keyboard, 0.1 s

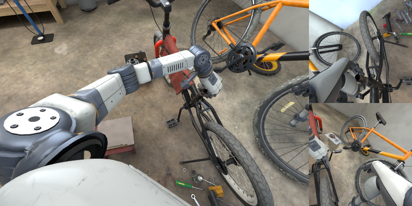R 387 314 184, 0 100 0, 51 0 86, 96, tips 15 -12 123, 21 106 124, 4 106 125, -13 107 122, -28 104 102. L 233 504 366, 5 94 35, -80 -17 57, 15, tips 15 -30 124, 23 -60 125, 6 -60 125, -10 -40 62, -21 -39 56. Camera 983, 0 85 52, 100 0 0

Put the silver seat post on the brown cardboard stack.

L> x14 ring 0 0 -2
